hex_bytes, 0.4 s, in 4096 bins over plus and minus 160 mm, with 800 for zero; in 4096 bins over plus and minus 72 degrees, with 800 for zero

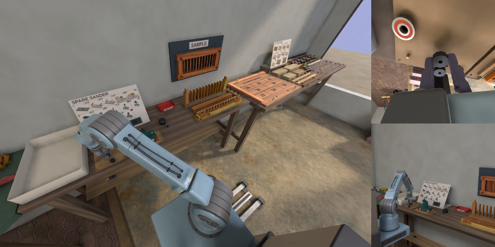R -478 655 393, -1 100 0, 45 0 89, 24. Base. Camera 686, 0 70 72, 100 0 0

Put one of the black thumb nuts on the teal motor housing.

65CACC5688028015E4C06800800800
